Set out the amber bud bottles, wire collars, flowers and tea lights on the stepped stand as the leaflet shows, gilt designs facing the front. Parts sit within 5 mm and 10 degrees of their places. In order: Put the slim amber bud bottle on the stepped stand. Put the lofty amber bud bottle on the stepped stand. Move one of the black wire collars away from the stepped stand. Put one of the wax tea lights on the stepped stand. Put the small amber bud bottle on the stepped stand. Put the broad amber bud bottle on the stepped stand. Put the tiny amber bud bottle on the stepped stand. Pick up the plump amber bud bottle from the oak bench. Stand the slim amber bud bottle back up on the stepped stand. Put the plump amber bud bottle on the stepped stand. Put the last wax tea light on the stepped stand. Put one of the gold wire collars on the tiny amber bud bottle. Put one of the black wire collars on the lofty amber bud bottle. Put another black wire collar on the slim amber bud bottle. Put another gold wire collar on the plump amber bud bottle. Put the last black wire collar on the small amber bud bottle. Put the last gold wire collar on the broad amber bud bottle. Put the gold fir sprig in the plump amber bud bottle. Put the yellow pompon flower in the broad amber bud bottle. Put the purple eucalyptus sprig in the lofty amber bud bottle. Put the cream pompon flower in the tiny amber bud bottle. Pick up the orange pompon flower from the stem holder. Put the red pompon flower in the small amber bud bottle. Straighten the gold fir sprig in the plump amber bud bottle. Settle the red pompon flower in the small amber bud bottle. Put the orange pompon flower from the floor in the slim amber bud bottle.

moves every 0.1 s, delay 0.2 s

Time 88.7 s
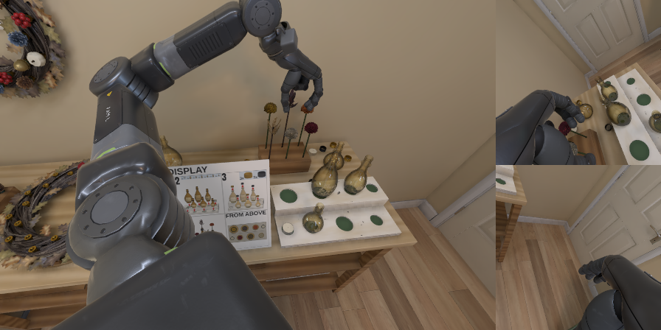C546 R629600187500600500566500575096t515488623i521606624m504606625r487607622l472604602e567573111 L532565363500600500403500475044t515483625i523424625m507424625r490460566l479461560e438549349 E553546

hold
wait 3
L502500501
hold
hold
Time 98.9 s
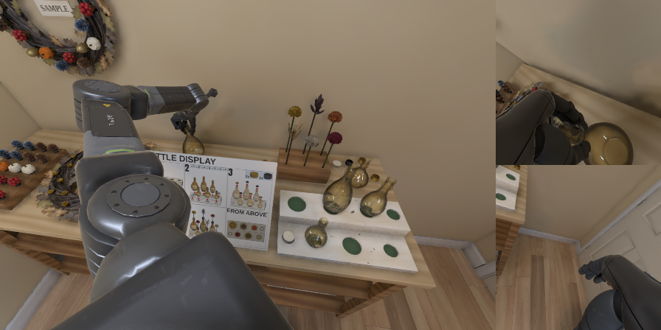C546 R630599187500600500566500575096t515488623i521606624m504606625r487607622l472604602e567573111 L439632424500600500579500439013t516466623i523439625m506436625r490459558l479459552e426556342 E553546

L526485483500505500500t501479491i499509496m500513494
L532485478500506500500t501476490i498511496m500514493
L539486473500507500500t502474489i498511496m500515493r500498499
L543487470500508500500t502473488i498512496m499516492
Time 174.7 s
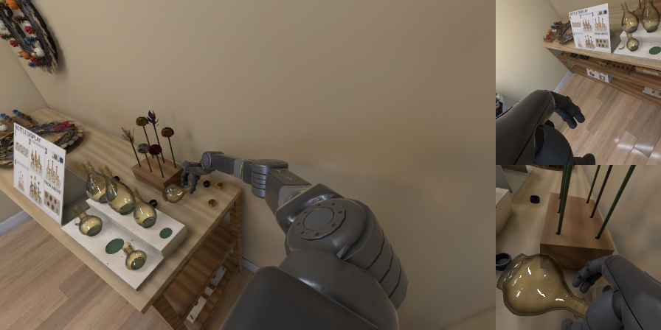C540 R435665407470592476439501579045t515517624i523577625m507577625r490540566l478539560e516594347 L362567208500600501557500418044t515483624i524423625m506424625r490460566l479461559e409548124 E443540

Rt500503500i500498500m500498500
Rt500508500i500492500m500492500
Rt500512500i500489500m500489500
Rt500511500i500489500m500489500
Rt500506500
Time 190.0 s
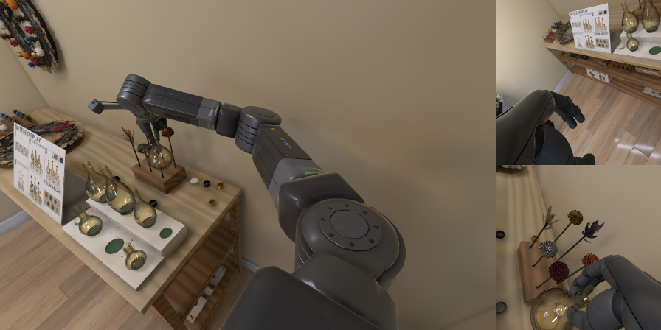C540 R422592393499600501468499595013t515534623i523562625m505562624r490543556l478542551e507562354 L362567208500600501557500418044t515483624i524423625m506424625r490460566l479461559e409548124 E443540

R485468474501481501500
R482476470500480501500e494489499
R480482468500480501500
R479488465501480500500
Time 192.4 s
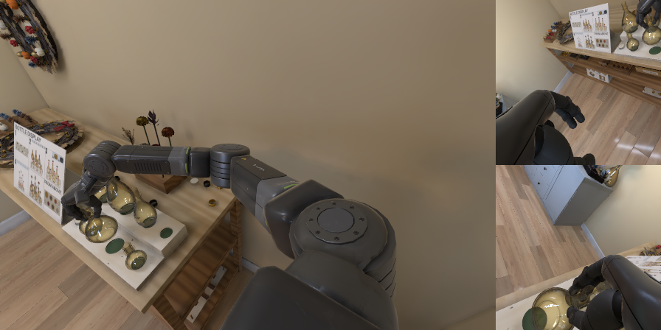C540 R387627339495600500401495487013t514534623i523562625m505562624r490543555l478542551e491581344 L362567208500600501557500418044t515483624i524423625m506424625r490460566l479461559e409548124 E443540

R502518500
R501510500500499500500
R501505500500499501500
R501500500
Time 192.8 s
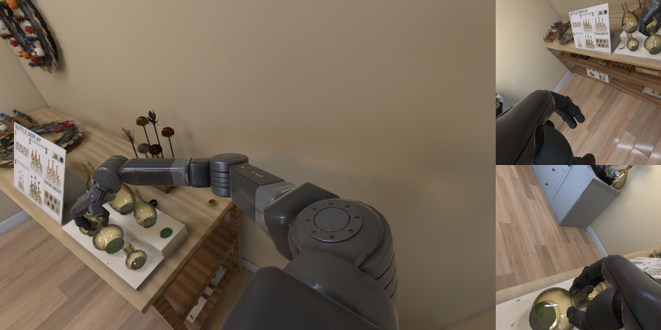C540 R387638339495600500402495483013t514534623i523562625m505562624r490543555l478542551e490586342 L362567208500600501557500418044t515483624i524423625m506424625r490460566l479461559e409548124 E443540

Rt501525490i498485494
hold
hold
R502499500500498500500
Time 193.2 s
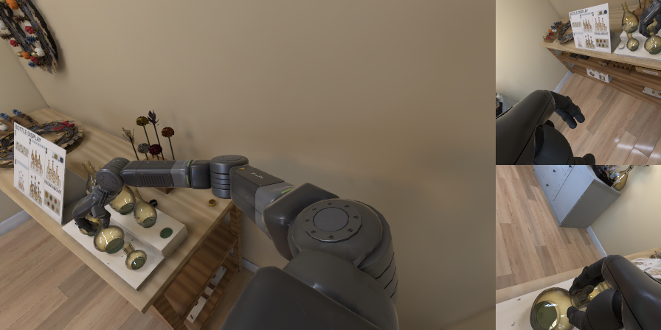C540 R387639339494600500402494482013t514534623i524562625m505562624r490543555l478542551e490587342 L362567208500600501557500418044t515483624i524423625m506424625r490460566l479461559e409548124 E443540

R502499500500496500500m500485493
R502499500500494500500
R502500500500494500500
R502501500500494500500
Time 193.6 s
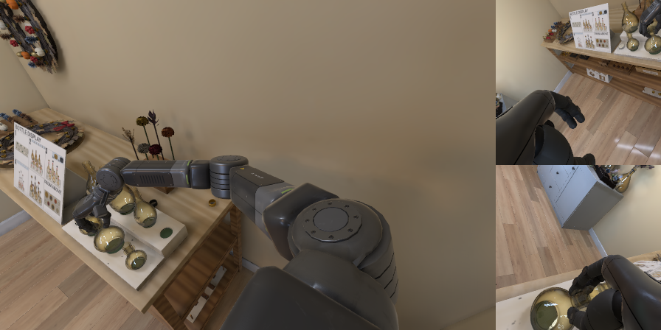C540 R387639339494600500403494478013t514533623i524561625m505562624r490543555l478542551e490587341 L362567208500600501557500418044t515483624i524423625m506424625r490460566l479461559e409548124 E443540

R502502500500495500500
R502503500
R502504500
hold
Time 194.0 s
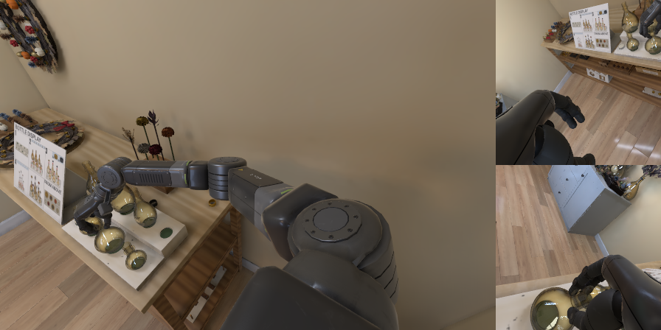C540 R387640339495600500405495471013t513533623i524561625m506562624r490543555l478542551e489588341 L362567208500600501557500418044t515483624i524423625m506424625r490460566l479461559e409548124 E443540

R502500501
hold
hold
hold
R501498500
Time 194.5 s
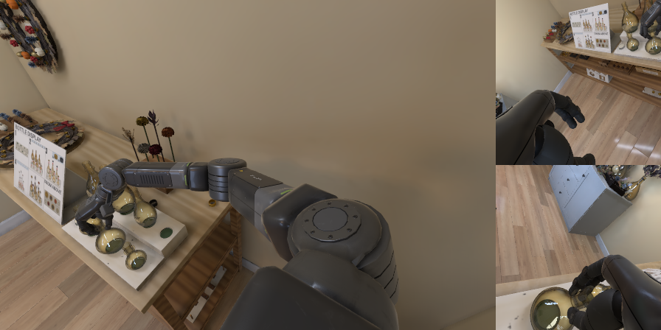C540 R387641339495600500404495471013t513533623i524561625m506562624r490543555l478542551e489588340 L362567208500600501557500418044t515483624i524423625m506424625r490460566l479461559e409548124 E443540

R501498499
R501499499t503525490
R501500499t502519493i498489496m500489494
R501500500t501507498i499496499m500496498
Rt500499500i500501500m500501500
Rt500499500i500501500m500501500
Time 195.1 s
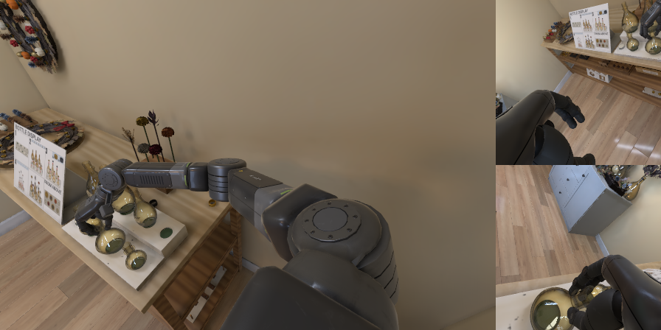C540 R387641339494600500404495471013t514533623i524561625m506562624r490543555l478542551e489588340 L362567208500600501557500418044t515483624i524423625m506424625r490460566l479461559e409548124 E443540

Rt500499500i500502500m500502500
Rt500498500i500502500m500502500
Rt500494500i500506500m500506500r500499502l500499501
Rt501486500i500512500m500512500
Rt501488501m500510501r500499505l500499504
Rt501492501r500499504l501499503
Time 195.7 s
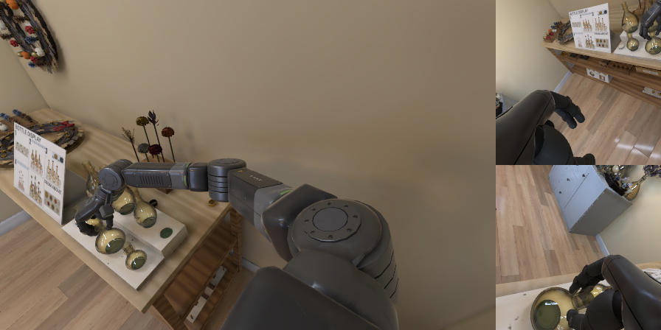C540 R387642339495600500404495471021t513529623i524565625m506566624r490542556l478542551e489588340 L362567208500600501557500418044t515483624i524423625m506424625r490460566l479461559e409548124 E443540

Rt501497501r500499507l501499506
hold
Rm501500500r500499505l500499504
Rr500500502l500500502
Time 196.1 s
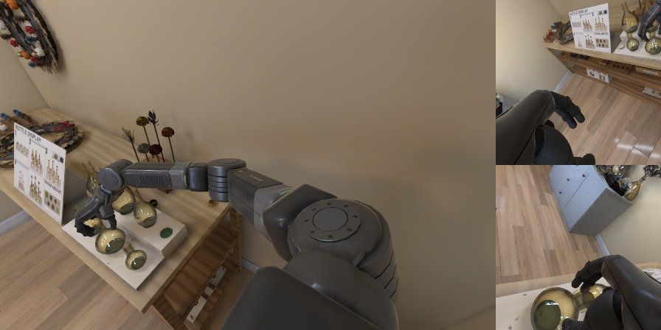C540 R387642339495600500404495471043t514517624i524576625m506576625r490541561l478540555e489588340 L362567208500600501557500418044t515483624i524423625m506424625r490460566l479461559e409548124 E443540

hold
hold
R501488500
R501477500l500500501
R501468501e501484508
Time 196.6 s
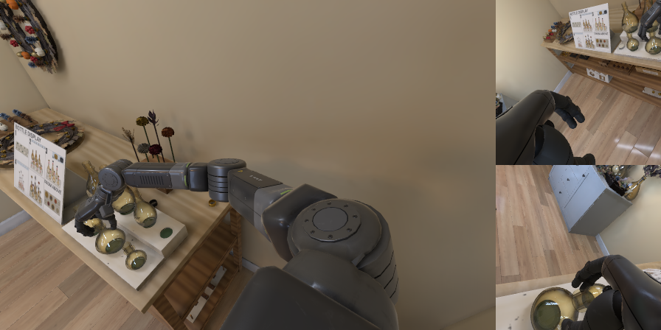C540 R387642339495600500404495471044t515517625i524576625m507576625r490540566l479539559e489588340 L362567208500600501557500418044t515483624i524423625m506424625r490460566l479461559e409548124 E443540

R503467501
R506461501
R512458502499501500500
R526458505499503500500
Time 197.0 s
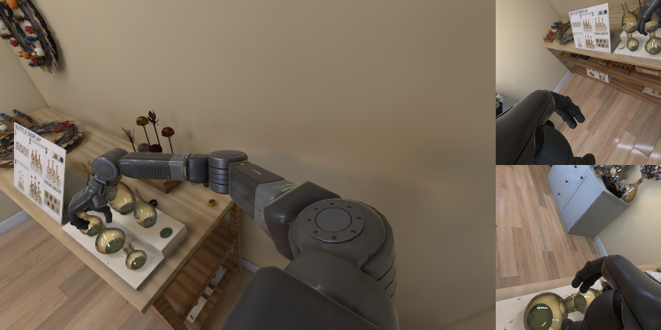C540 R387631339494600500404495471044t515517625i524576625m507576625r490540566l478539560e490583343 L362567208500600501557500418044t515483624i524423625m506424625r490460566l479461559e409548124 E443540

R540463508500505499500
R548466510500506499500
R549467510499506499500
R549468510499506499500e543483514
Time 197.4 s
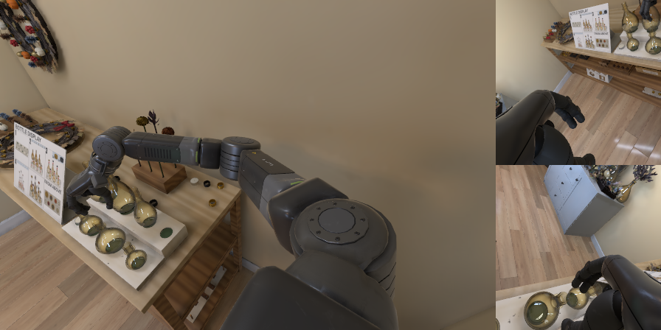C540 R396615341495600500403495475044t515517625i524576625m507576625r490540566l478539560e499577349 L362567208500600501557500418044t515483624i524423625m506424625r490460566l479461559e410548124 E443540

R548468509499506499500e542482511
R548468509500506499500e544481509
R549468509499506498500
R550468510499506498500
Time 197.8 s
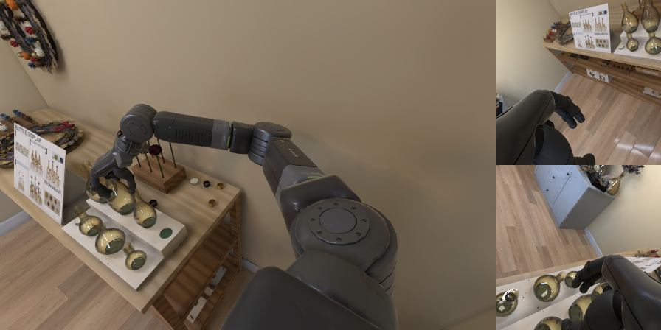C540 R415602345495600500402495483044t515517625i524576625m507576625r490540566l478539560e517571355 L362567208500600501557500418044t515483624i524423625m506424625r490460566l479461559e409548124 E443540

R549467510499506499500
R549468510500506499500
R548468509500506499500
R549468509499506498500
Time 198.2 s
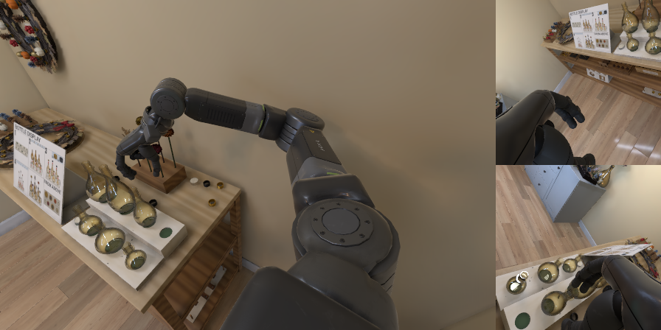C540 R435589348497600500400497492044t515517625i524576625m507576625r490540566l478539560e535564357 L362566208500600501557500418044t515483624i524423625m506424625r490460566l479461559e409548124 E443540

R548468509499505498500
R547468510499506499500
R548467510500506499500
R547468510500506499500
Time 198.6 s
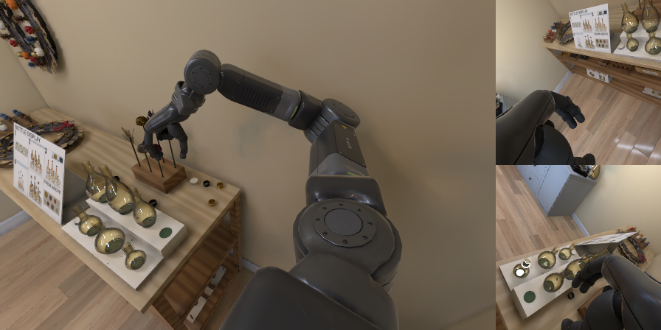C540 R454577352498600500400498500044t515517625i524576625m507576625r490540566l478539560e551558354 L362566208500600501557500418044t515483624i524423625m506424625r490460566l479461559e409548124 E443540

R545470509499505499500
R535476507499504499500
R525482505500503499500
R512491503500502499500
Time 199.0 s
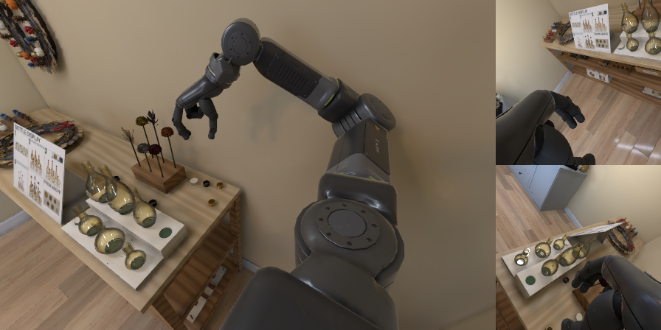C540 R473564356499600500400499509044t515517625i524576625m507576625r490540566l478539560e565554348 L362566208500600501557500418044t515483624i524423625m506424625r490460566l479461559e408548124 E443540

hold
hold
R499499500
hold
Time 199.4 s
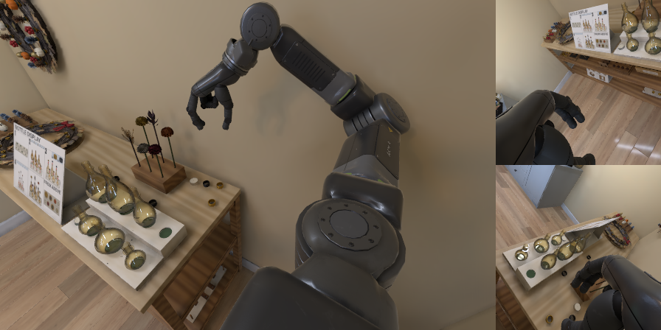C540 R480559357499600500401499512044t515517625i524576625m507576625r490540566l478539560e568553346 L362566208500600501557501418044t515483624i524423625m506424625r490460566l479461559e408548124 E443540

R500501500 L500501500
R500506500e500504500 L500506500e498509501
R499513500e500512500 L500513500e497520502
R499520500e500519500 L499520500e496528502
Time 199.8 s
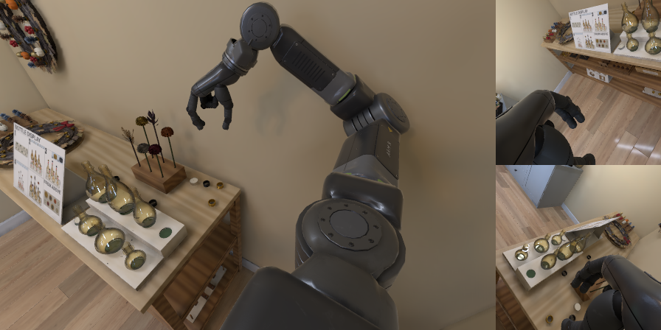C540 R480560357500600500401500512044t515517625i524576625m507576625r490540566l478539560e568553346 L362567208500600501557501418044t515483624i524423625m506424625r490460566l479461559e408548124 E443540

R499525501e502520499 L499525500e497531502
R499527501e504519497 L499527500e498530501
R499523500e502517498 L500523500e498525501
R499518500e501516499 L499519500e498522501
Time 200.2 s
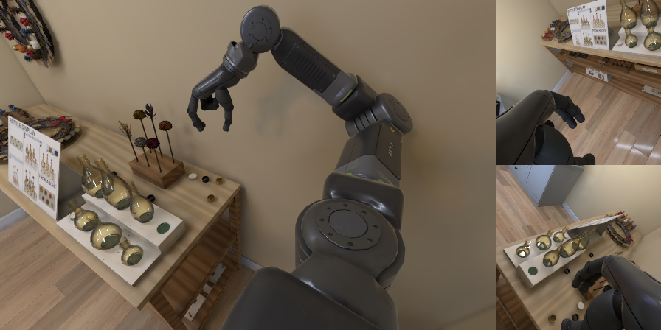C540 R481561357500600500401500512044t515517625i524576625m507576625r490540566l478539560e570552345 L362568208500600501557500418044t515483624i524423625m506424625r490460566l479461559e408551124 E443540

R500516500e499516500 L499517500e497520502
R500516500e500516500 L499517500e497520502
R499518500e500515500 L499517501e497521501
R499516500e500514500 L499517501e497520502
